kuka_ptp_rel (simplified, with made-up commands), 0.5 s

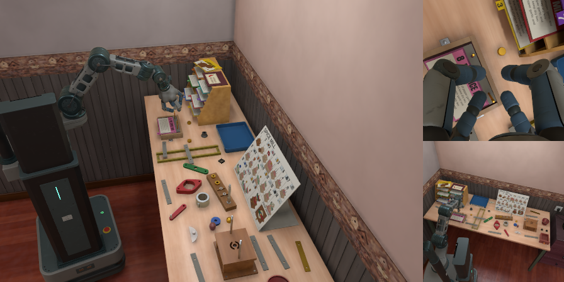R joints 84 20 33 86 -18 40 77, 28 -693 153, 15 -38 -91, -97 -23 -6, 38, tips 0 -28 157, 28 0 158, 0 29 157, -29 0 157. Torso joints 587. Base. Camera -1553 -171 1184, 72 -34 -61, -42 -91 1

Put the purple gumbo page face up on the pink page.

PTP_REL {A1 -5.73, A2 8.22, A3 -10.34, A4 23.77, A5 -1.99, A6 -27.11, A7 7.44}
GRIP(38.1)
